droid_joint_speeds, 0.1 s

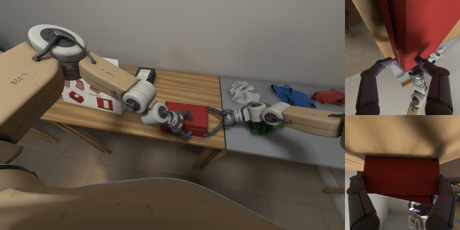R joints 75 32 -118 69 -6 41 -34, 445 -103 842, -1 85 -53, -100 -1 0, 126, tips 0 -86 138, 0 84 140. L joints 94 12 -120 114 -27 -33 -10, 371 -25 896, 35 -54 -76, 91 1 41, 50, tips 0 36 146, 0 -30 146. Torso joints 514. Base. Head 10 55. Camera 92 11 1372, 56 10 -82, 17 -99 0

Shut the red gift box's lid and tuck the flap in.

[0.00, 0.00, 0.00, 0.00, 0.00, 0.00, 0.00, 0.00, 0.000, 0.000, 0.000, 0.000, 0.000, 0.000, -0.14, 0.01, -0.03, -0.18, 0.07, 0.23, -0.11, 0.61, 0.000, -0.009, 0.005, 0.000, 0.000, 0.000, 0.000, 0.000, 0.000, 0.00, 0.00, 0.00]
